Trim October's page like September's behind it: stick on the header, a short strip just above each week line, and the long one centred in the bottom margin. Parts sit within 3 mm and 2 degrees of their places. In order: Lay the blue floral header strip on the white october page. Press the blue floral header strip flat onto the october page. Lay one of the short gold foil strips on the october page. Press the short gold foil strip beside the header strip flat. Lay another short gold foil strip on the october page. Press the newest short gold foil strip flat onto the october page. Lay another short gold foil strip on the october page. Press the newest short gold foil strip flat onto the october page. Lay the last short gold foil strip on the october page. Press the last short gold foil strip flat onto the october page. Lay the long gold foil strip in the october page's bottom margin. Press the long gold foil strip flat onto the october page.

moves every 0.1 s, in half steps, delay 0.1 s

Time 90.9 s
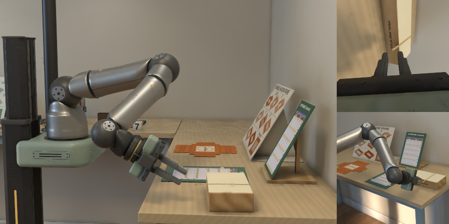C507 R513577535587550495550413497020e499506610

R536520498
R533510497
R530502499
R525498498
R517492499
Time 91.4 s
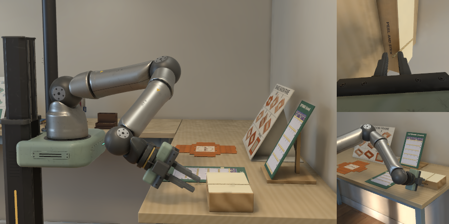C507 R522581535587550495550413497020e500508611

R506488500e504500509
R500490500e503500507
R500496500
hold
hold
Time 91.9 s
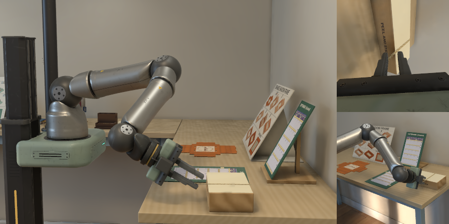C507 R523579535587550495550413497020e500508613

R500500500500500500480
hold
hold
hold
R502498499
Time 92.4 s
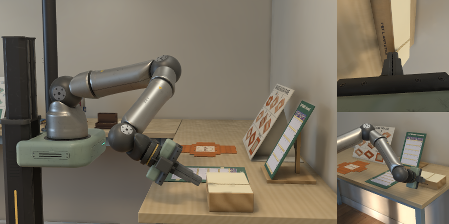C507 R523579535587550495550413497000e500508613

R514486498501500502500
R530472499500500504500
R544452497500500506500
R557436496500500506500
R563424496500500506500e498464533
